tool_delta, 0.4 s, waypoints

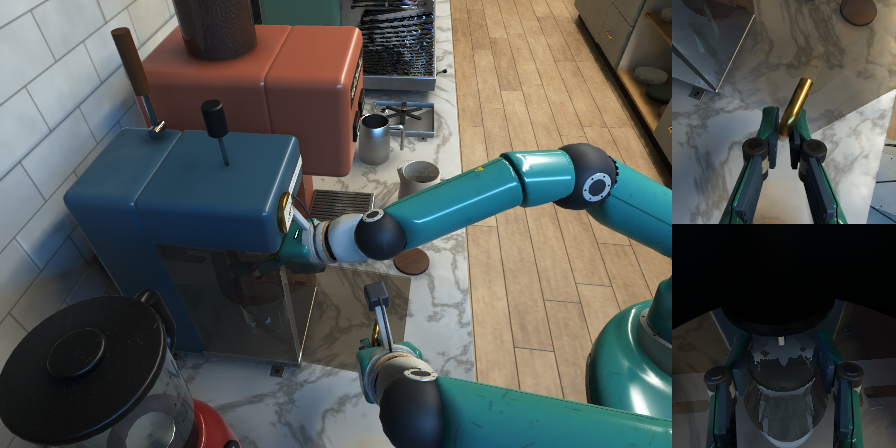R -168 543 479, -91 37 19, 21 -1 98, 50. L 29 573 325, -12 72 69, 98 0 18, 8. Camera 1639, -3 71 71, 100 4 0

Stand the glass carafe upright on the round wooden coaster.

R508500497500500500488 L500501499500500500492
